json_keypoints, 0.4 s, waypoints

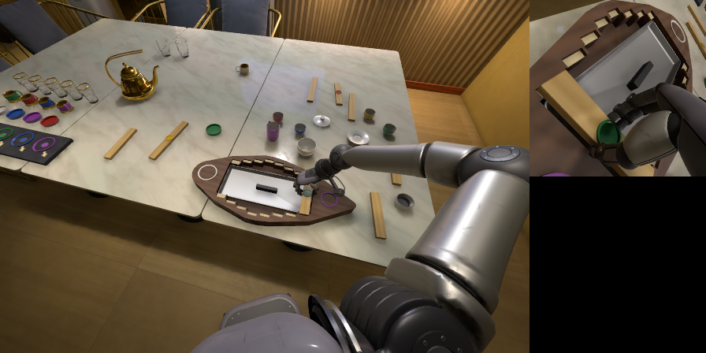R 436 -255 53, -10 -14 -99, 46 87 -17, 28, tips 14 17 106, 18 58 106, 3 57 106, -8 34 55. Base. Head -15 55. Camera 121 -21 674, 55 -15 -82, -26 -97 0
{"arm": {"points": [448.1, -238.3, 171.7, 425.2, -275.5, 57.4, 447.1, -233.9, 49.4], "thumb": [13.9, 17.2, 105.5], "index": [17.5, 57.6, 105.7], "middle": [2.9, 57.3, 105.6], "ring": [-8.1, 33.9, 55.2]}, "base": [0.0, 0.0, 0.000], "head": [-0.262, 0.958]}

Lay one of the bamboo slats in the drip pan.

{"arm": {"points": [448.2, -238.3, 171.8, 422.3, -281.3, 58.6, 450.4, -228.0, 48.4], "thumb": [11.8, 6.7, 104.6], "index": [16.5, 62.1, 105.7], "middle": [2.9, 60.3, 104.5], "ring": [-7.9, 34.1, 55.2]}, "base": [0.2, -0.1, 0.000]}
